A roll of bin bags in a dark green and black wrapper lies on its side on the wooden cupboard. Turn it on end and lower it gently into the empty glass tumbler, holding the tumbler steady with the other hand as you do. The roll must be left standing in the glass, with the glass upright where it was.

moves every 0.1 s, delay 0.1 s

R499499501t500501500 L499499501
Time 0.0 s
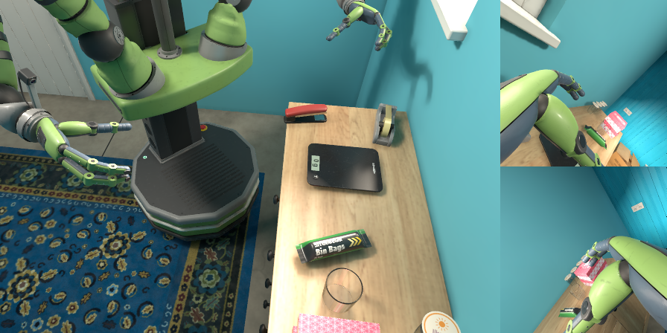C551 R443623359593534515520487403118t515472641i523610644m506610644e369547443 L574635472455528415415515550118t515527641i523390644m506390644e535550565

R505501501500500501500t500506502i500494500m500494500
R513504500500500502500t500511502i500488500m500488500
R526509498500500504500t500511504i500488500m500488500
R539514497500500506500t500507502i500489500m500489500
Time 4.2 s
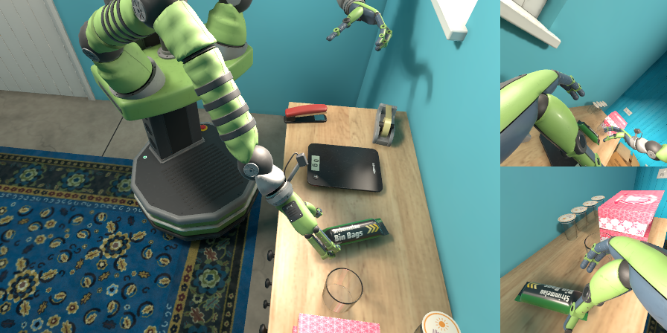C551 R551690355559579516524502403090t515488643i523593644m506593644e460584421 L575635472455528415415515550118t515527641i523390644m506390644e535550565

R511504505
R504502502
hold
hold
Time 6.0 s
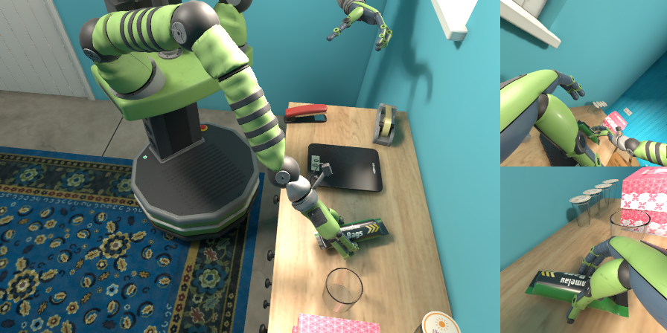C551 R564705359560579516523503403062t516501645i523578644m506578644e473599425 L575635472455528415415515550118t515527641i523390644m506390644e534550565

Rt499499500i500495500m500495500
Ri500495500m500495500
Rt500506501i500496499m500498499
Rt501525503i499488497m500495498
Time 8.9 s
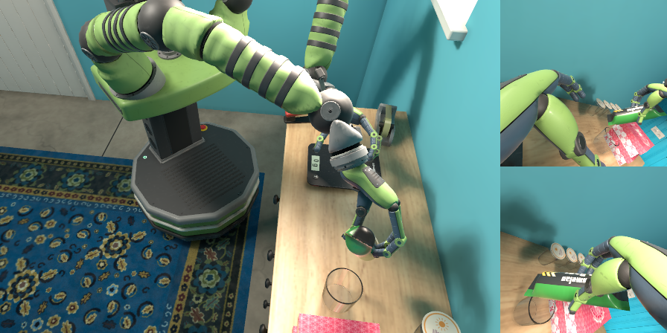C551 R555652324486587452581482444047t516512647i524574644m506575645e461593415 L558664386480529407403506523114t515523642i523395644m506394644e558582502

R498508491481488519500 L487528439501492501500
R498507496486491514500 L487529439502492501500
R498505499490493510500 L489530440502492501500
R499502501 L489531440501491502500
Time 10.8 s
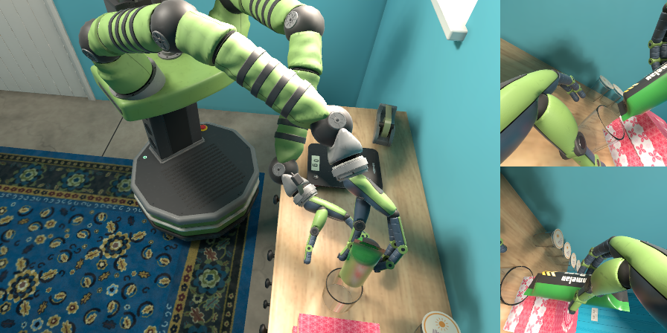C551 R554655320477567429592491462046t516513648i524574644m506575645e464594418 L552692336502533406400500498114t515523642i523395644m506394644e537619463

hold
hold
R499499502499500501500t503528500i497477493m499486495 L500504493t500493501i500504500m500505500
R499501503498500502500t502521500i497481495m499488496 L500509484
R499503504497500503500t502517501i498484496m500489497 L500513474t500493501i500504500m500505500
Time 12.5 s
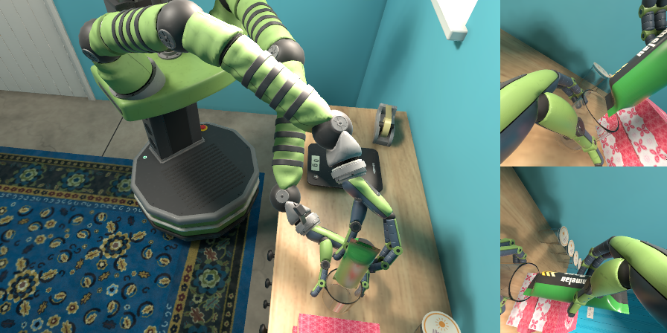C551 R553659321473562426592494461050t516508647i523573644m506574645e467595420 L552699319502533405400499498087t515513642i523411644m506410644e526638455

Lt501488505i499508499m500507499
Lt501486504i499511499m500507499
hold
Lm500507499
R500499501
R500502501
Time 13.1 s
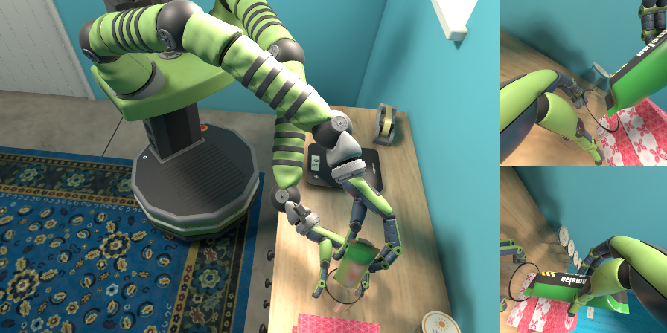C551 R553659321473562426592494461050t516508647i523573644m506574645e467595420 L552699319502533405400500498082t515509645i523412644m506411644e526638455

R501507501499499501500
R501515501e508511502
R501521501499500501500
R500524501
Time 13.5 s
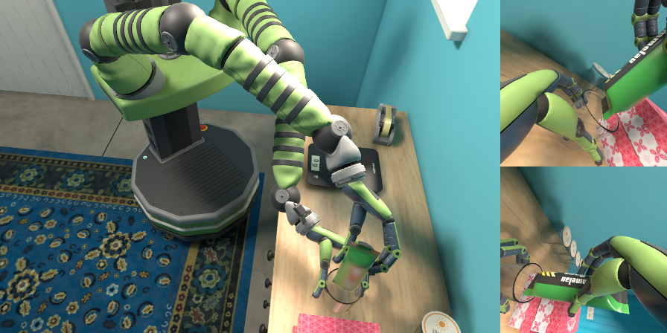C551 R554664320473561426592495462050t516508647i523573644m506574645e469598421 L552699319502533405400500498082t515509645i523412644m506411644e526638455

R499524501500500500500
R498524499501500499500
R497524497503500499500t498510501m500493498
R497522496503500498500
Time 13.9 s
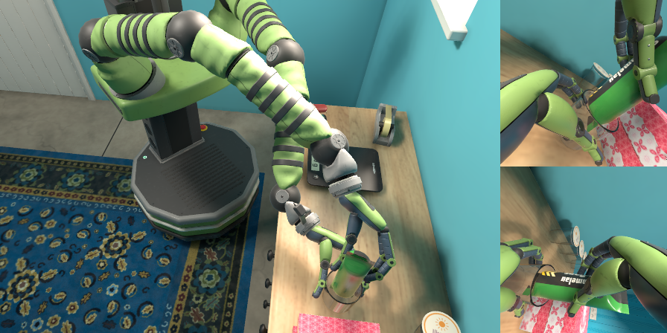C551 R553673320473562427592495462050t516508647i523573644m506574645e471603420 L552699319502533405400500498083t515509645i523412644m506411644e526638455

R496518496503500498500
R497515497
R498511499
R499507500501500500500
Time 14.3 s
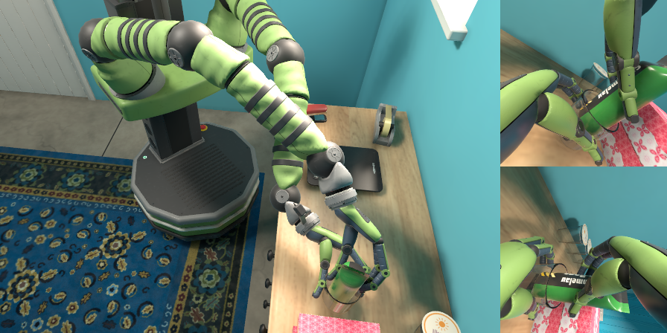C551 R553680318474565429592495461050t514509647i523573644m506574645e471606418 L552699319502533405400500498082t515509645i523412644m506411644e526638455

R499504501
Rt501510500
hold
hold
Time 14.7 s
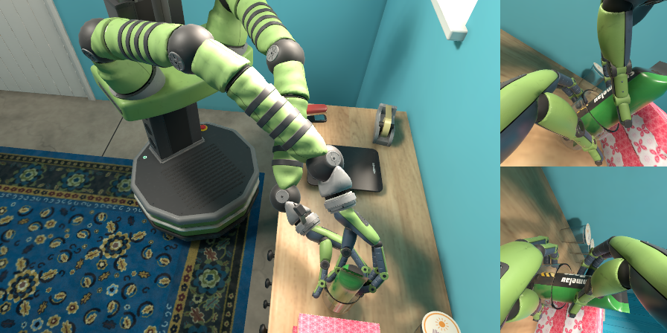C551 R553681318474565429592495461051t515508646i523573644m506574645e471607417 L552699319502533405400500498082t515509645i523412644m506411644e526638455

R499499501t500506501i499496499m500496499
Rt500501501i500499500m500499500
Rt500499501i500501500m500501500
Rt500499500i500502500m500502499
Rt500498500i500502500m500502500
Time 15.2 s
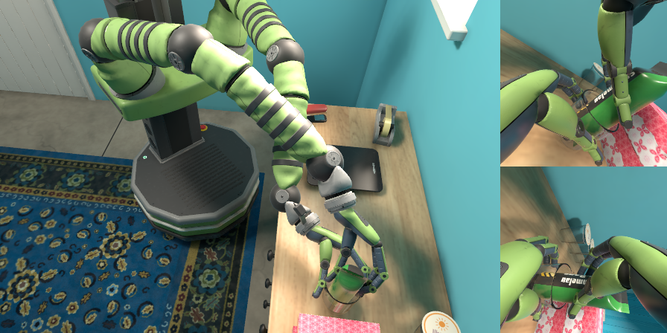C551 R553681318474565429592495461053t515506647i524574644m506575645e471607417 L552699319502533405400500498082t515509645i523412644m506411644e526638455

Rt500498500i500503500m500503500
Rt500491498i500510499m500509499
Rt500486497i500511500m500510499
Rt501487496
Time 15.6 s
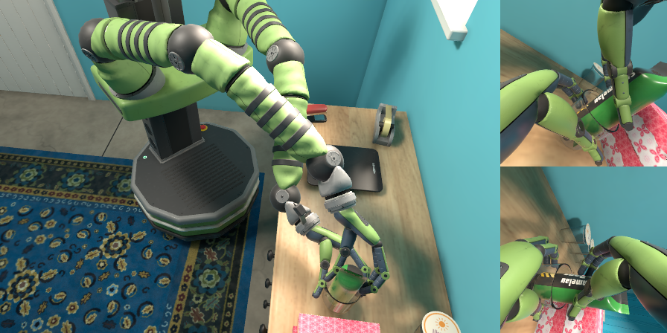C551 R553681318474565429592495461065t515500646i523581644m506582644e471607417 L552699319502533405400500498082t515509645i523412644m506411644e525638455

Rt501495499i500503500
Rt500502500
hold
Lt500490502
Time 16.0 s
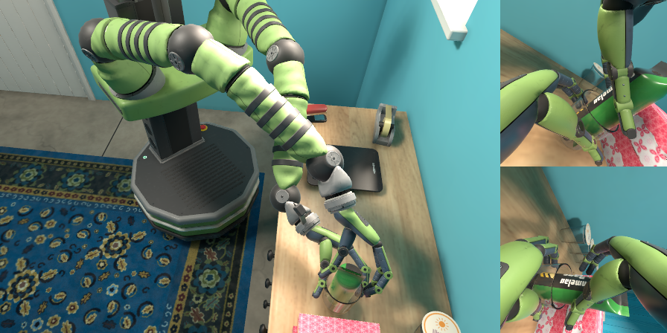C551 R553681318474565429592495461077t515494644i524586644m506587644e471607417 L552699319502533405400500498082t515509645i523412644m506411644e526638455

hold
hold
R501494506 L499498502t500494502i500505500m500503500
R503489512 Lt500499500i500500501m500500501
R506480520 Lt500501502i500499500m500499500
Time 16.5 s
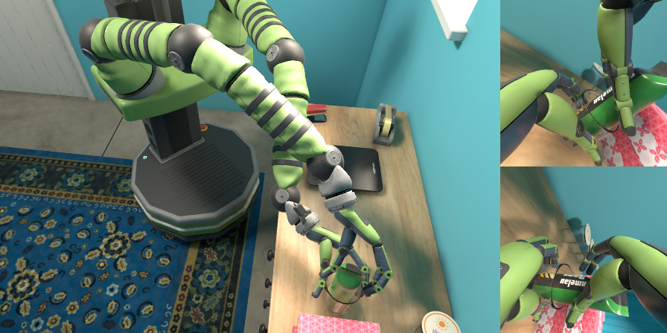C551 R553680320474565429592495461076t515495644i524586644m506587644e471606418 L552699320502533405400499498084t515510645i523411644m506410644e526638455

R508473525 L500498503t500501500i500499500m500499500
R510465530 L500496508t501500500i500498499m500498499
R510459532e499474517 L499493515t500505498i500497500m500497500
R510454532e498474518 L499488523t500509498i500488499m500489499
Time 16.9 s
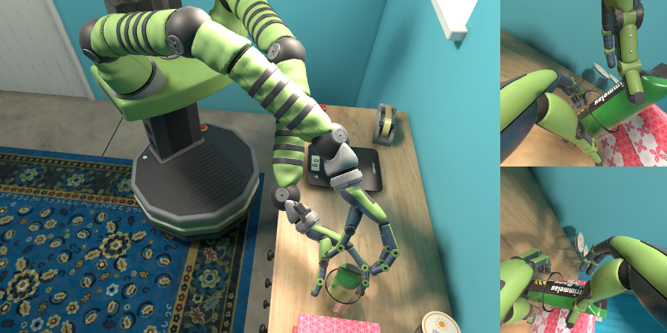C551 R557669329474565429592495462076t515495644i524586644m506587644e470597423 L552698322502533405400499498088t515511645i523408644m506408644e528635456

R509453530500500500500 L499485531t500514497i500483500m500486500
R508456525 L500479537t500510498i500488500
R507462521 L499474540t500504499i500496500m500495500
R505470515 L499469541t500501500
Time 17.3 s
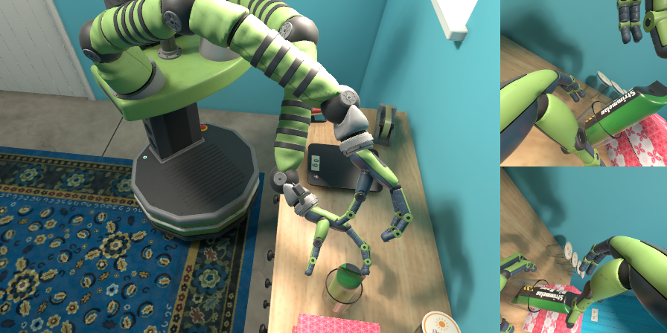C551 R560654338474565429592495462076t515495644i524586644m506587644e468588428 L552692333502532405400500498114t515523642i523394644m506395644e535621462

R503478511 L499467539
R500487506 L499467533
L499470527
L500476519
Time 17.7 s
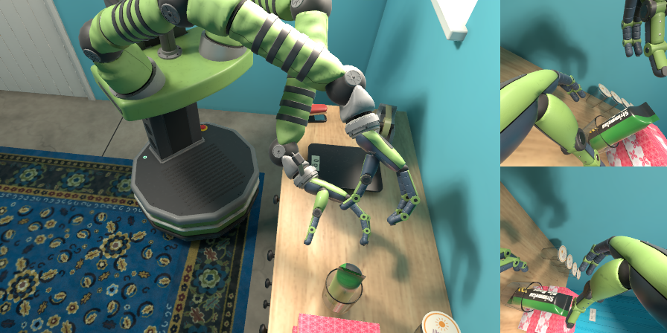C551 R561648341474565429592495462076t515495644i524586644m506587644e468586429 L552681346502532405400499498114t515524642i523395644m506395644e541605469

R499499500 L500482513
L499489508
L499494504
hold
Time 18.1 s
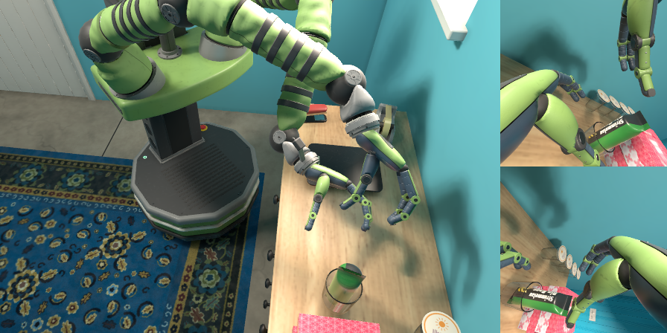C551 R561648341474565429592495461076t515495644i524586644m506587644e468586429 L552677349502533405400499498114t515524642i523395644m506395644e542601472

hold
hold
hold
L499499500
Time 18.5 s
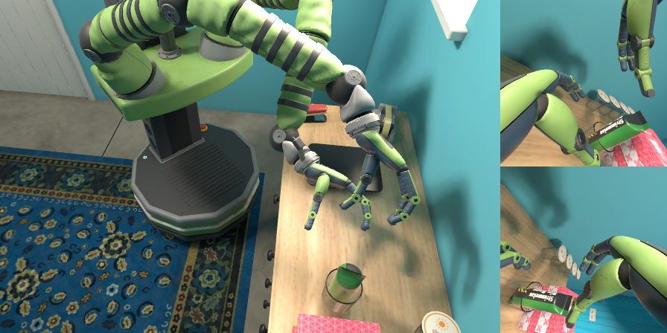C551 R561648341474565429592495462076t515495644i524586644m506587644e468586429 L552676349502533405400499498114t515524642i523395644m506395644e542600472

hold
hold
hold
hold
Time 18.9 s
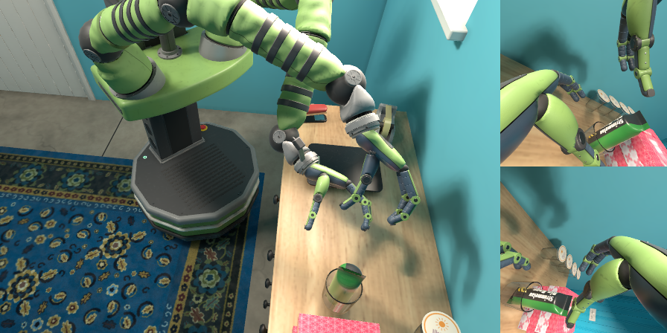C551 R561648341474565429592495461076t515495644i524586644m506587644e468586429 L552676349502533405400499498114t515524642i523395644m506395644e542601472

done
